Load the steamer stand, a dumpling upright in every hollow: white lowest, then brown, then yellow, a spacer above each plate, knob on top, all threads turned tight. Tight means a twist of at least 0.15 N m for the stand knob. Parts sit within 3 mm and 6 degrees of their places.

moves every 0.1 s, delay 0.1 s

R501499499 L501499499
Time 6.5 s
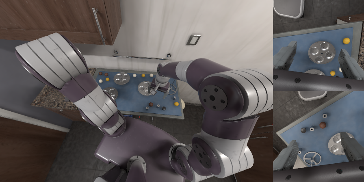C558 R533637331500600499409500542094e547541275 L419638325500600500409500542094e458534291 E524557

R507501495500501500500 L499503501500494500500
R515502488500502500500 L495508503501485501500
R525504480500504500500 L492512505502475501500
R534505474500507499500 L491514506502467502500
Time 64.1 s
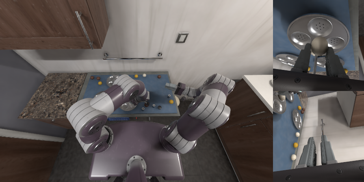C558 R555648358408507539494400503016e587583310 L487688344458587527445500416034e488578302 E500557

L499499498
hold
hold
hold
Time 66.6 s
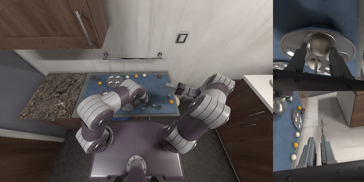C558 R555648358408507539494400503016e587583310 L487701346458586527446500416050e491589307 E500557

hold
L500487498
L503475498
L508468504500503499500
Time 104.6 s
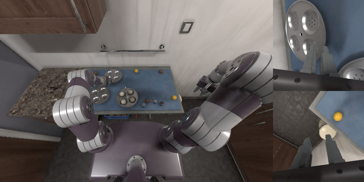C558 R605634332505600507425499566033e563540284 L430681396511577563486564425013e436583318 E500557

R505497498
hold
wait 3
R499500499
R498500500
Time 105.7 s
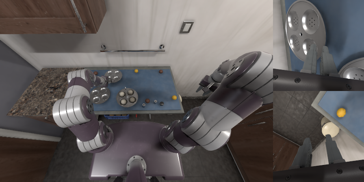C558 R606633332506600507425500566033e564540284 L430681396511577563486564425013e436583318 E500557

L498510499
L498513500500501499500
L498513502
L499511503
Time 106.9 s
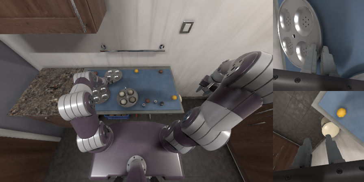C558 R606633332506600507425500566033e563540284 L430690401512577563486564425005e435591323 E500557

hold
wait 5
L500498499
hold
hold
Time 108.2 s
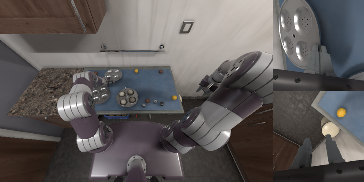C558 R606633332506600507425500566033e564540283 L430687400512576563486564425005e435589321 E500557

L499479496
L500473498
L500467501
L501464503
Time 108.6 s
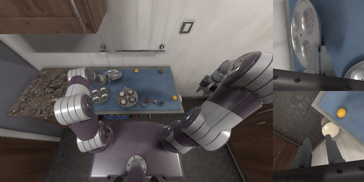C558 R606633332506600507425500566033e564540284 L430674400512576563486564425005e436579319 E500557

L501463503
L500464502
L500466500
L500469500497500500500
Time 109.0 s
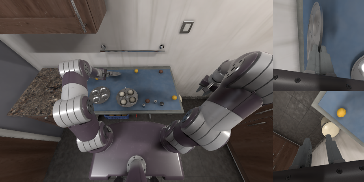C558 R606633332506600507425500566033e563540284 L430660401512576563486565425004e437567317 E500557

L501473500494501501500
L501479500490501502500
L502483501487500502500
L501486501486500502500
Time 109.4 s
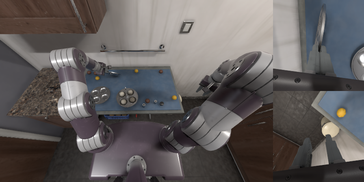C558 R606633332506600507425500566033e564540284 L431651401511586551484552416004e438557320 E500557

L500487500485500503500
L499489499487500503500
L499493499491500503500
L500496499494500501500
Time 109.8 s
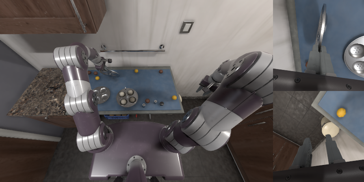C558 R606633332506600507425500566033e563540283 L430647401506594533482533407004e439558323 E500557

L500497499
L500499499500500500510
L500499499501500500505
L500499499
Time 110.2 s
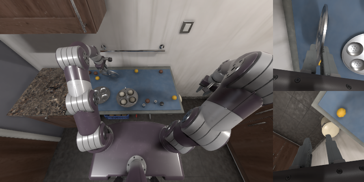C558 R606633332506600507425500566033e563540283 L431646401506595530482531407008e440559323 E500557

hold
L500502500
L500506501
L500509502
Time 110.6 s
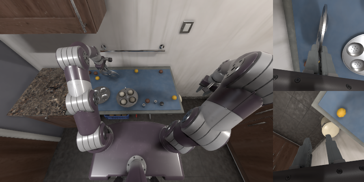C558 R606633332506600507425500566033e563540284 L431648402507595531482531407009e439560324 E500557

L500508502
L500505501
hold
L500499499500500500491
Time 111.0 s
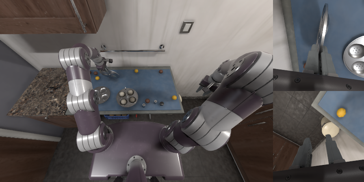C558 R606633332506600507425500566033e563540283 L431651402507595531482531407009e439562325 E500557

hold
L500499499
hold
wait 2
L501488497502501502500
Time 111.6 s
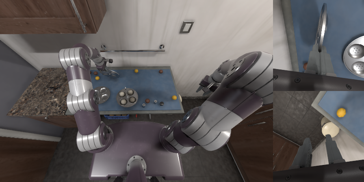C558 R606633332506600507425500566033e563540283 L431651402507595530482531407004e439562325 E500557

L501478495504503504500
L502478493509504507500
L502484493514504510500
L502487493518503511500
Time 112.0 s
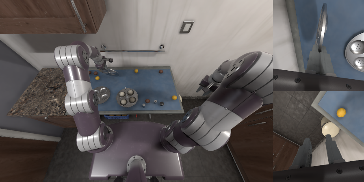C558 R606633332506600507425500566033e563540283 L431644400500592540475539411004e443553318 E500557

L502487492521502510500
L503488492522501506500
L504489493523499502500
L503490495524497500500
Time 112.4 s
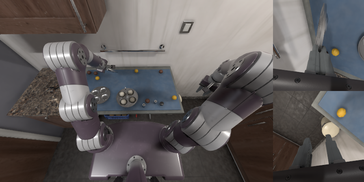C558 R606633332506600507425500566033e563540284 L433639398490573567467562428004e445547310 E500557

L503490495524497499500
L503490495524498499500
L502489495524499500500
L502490494524499500500
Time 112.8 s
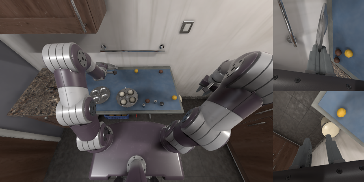C558 R606633332506600507425500566033e563540284 L435635396488544589470584454004e446550311 E500557

L503490493524499500500
L503490493525500501500
L503491492525501503500
L504491491524502504500
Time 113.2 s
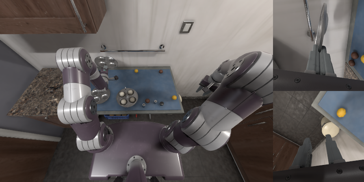C558 R606633332506600507425500566033e563540284 L436631393488509599470594487004e445561320 E500557

L504491490524503504500
L505492489523506503500
L507493489522510502500
Re500499500 L507494489520514501500e481534499
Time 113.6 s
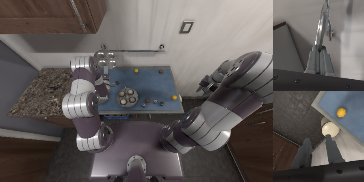C558 R606633332506600507425500566033e563540284 L440627388498471596466590527004e442576328 E500557

Re500498501 L507495488517518500500e480531481
Re500498501 L508496487514521500500e480525477
Re501498501 L509497487510522500500e480520482
Re501498501 L508499488506524500500e479513489
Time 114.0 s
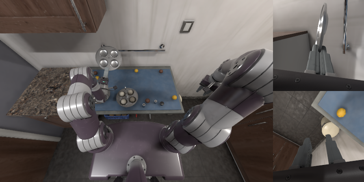C558 R606632332506600507425500566033e564538284 L443625383522453585477583551004e433586320 E500557

L508500489503525501500
L508501489500526501500
L508501489498526502500
L508501488496525503500
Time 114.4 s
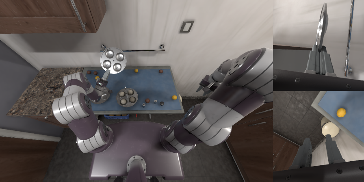C558 R606633332506600507425500566033e564538284 L447626378554452569498581558004e424589318 E500557

L508502488493524505500
L508504488491522508500
L507505488490521510500
L507505487491521510500
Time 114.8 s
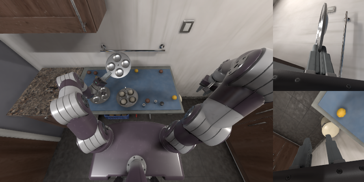C558 R606633332506600507425500566033e564538284 L451628372579465550509588546004e420586317 E500557

L507505487492521510500
L507506486492521510500
L506506485491521509500
L506506484489522508500
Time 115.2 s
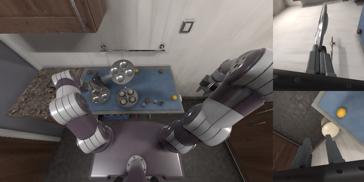C558 R606633332506600507425500566033e564538284 L454631366596484525508595530004e419584318 E500557

L506506483487522507500
L506506483487520506500
L506505483488517506500
L506504484491514504500
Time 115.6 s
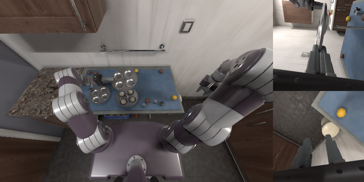C558 R606633332506600507425500566033e564538284 L457634359600497495503600509004e421584322 E500557

L505504486494510502500
L502502492497505501500
hold
L500499498
